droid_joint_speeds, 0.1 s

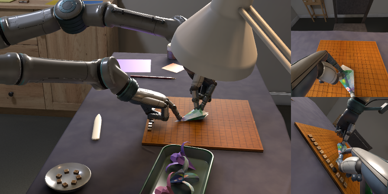R joints 104 -15 61 52 -87 -42 59, 643 242 747, 22 4 -97, 80 56 21, 0, tips 33 78 94, 29 110 115, 5 29 74, -8 26 69, -19 29 64. L joints 112 34 41 41 -23 -69 67, 728 341 782, 0 -58 -82, -68 -60 42, 0, tips 16 -41 123, 17 -55 121, 6 -37 87, -9 -31 78, -18 -32 70. Torso joints 581. Camera 964 -618 1255, -35 84 -42, 92 39 0

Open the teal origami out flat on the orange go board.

[0.00, 0.00, 0.00, -0.01, 0.00, 0.00, -0.01, 1.00, 0.000, 0.000, 0.000, 0.000, 0.000, 0.000, 0.000, 0.000, 0.000, 0.000, 0.000, 0.000, 0.000, 0.000, 0.000, -0.01, 0.00, 0.00, -0.01, 0.00, 0.00, 0.00, 1.00, 0.009, 0.035, 0.001, 0.001, 0.022, -0.006, 0.000, 0.000, 0.000, 0.000, 0.000, 0.000, 0.000, 0.000, 0.000, 0.000]
